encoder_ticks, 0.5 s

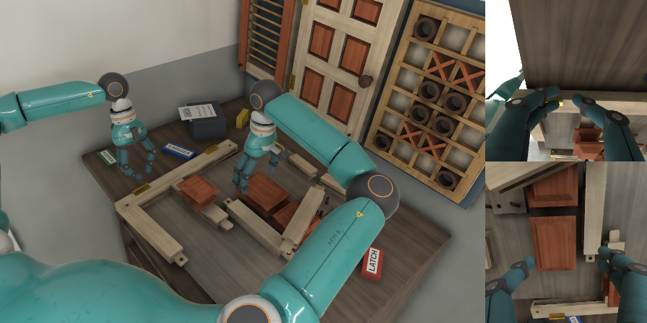R joints 123 62 -69 92 104 -103 -87, 531 -153 110, 0 0 -100, -84 54 0, 96, tips 0 -57 145, 12 56 147, -12 56 147. L joints 119 71 -77 93 -59 87 18, 511 160 62, -18 -29 -94, 85 -52 0, 18, tips 0 18 146, 12 -17 147, -12 -17 147. Torso joints 369. Base. Camera -155 -243 742, 75 14 -65, 24 -97 6
3447,2750,1266,3094,3234,881,1054,96,0,-57,145,12,56,147,-12,56,147,3397,2852,1175,3104,1376,3040,2252,18,0,18,146,12,-17,147,-12,-17,147,369,0,0,2048

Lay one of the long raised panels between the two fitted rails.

3411,2786,1261,3097,3212,901,1010,97,0,-57,145,12,56,147,-12,56,146,3400,2852,1176,3105,1376,3042,2253,19,0,18,145,12,-18,147,-12,-18,147,368,0,0,2048
